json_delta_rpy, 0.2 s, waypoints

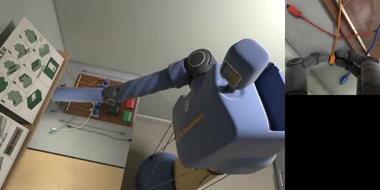R 922 -451 4, -8 -7 -99, -64 77 0, 19, tips 0 -22 159, 15 20 160, -15 20 160. Base. Camera 511 478 1557, -13 -54 -83, -99 5 12

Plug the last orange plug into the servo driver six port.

{"arm": {"position": {"x": -1.0, "y": -0.5, "z": -0.6}, "rotation": {"roll": -0.6, "pitch": 0.8, "yaw": 0.0}, "grip": 0.13, "thumb": {"thumb_x": 0.0, "thumb_y": 0.4, "thumb_z": -0.7}, "index": {"index_x": 0.0, "index_y": 0.2, "index_z": 0.1}, "middle": {"middle_x": 0.0, "middle_y": 0.6, "middle_z": 0.7}}}
